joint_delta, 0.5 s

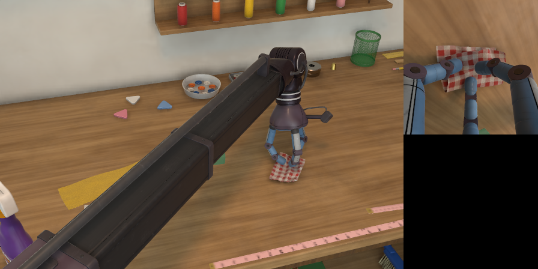R joints 3 271 270 -14 -103 -168, 970 -110 819, -24 -23 -94, -94 31 16, 19, tips 0 -22 144, 13 7 142, -14 8 142. Torso joints 572. Camera 84 -362 1580, 69 39 -60, 49 -87 0

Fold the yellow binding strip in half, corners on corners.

R503497497513510500524t500492503i512508505m489507505 T524
